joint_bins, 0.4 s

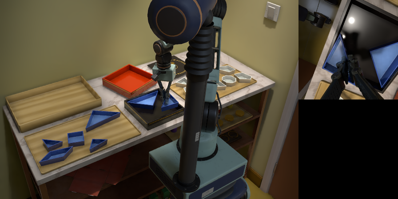R joints 45 33 33 114 -30 44 -123, 438 -147 908, -5 -5 -100, 76 65 -7, 2. Torso joints 370. Base. Camera -622 629 1830, 69 -44 -58, -54 -84 1

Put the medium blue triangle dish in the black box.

134 131 130 126 123 128 109 0 128 128 128 128
